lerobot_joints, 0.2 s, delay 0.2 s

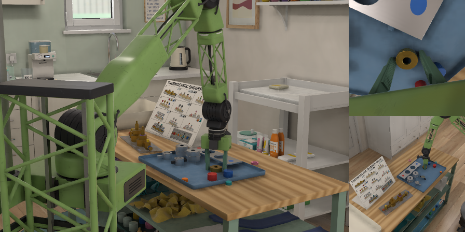R joints 17 50 120 -1 10 -15, 716 -203 10, 0 0 -100, -3 -100 0, 58. Torso joints 726. Base. Camera -1179 -705 628, 92 33 -20, 34 -94 0
{"j1.pos": 17.2, "j2.pos": 49.8, "j3.pos": 119.8, "j4.pos": -0.7, "j5.pos": 10.2, "j6.pos": -14.7, "grip.pos": 56, "t1.pos": 725.6, "forward.pos": 0.0, "left.pos": 0.0, "turn_left.pos": 0.0}

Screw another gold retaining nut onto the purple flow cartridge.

{"j1.pos": 17.2, "j2.pos": 49.8, "j3.pos": 119.8, "j4.pos": -0.7, "j5.pos": 10.2, "j6.pos": -14.7, "grip.pos": 37, "t1.pos": 725.6, "forward.pos": 0.0, "left.pos": -0.1, "turn_left.pos": 0.0}
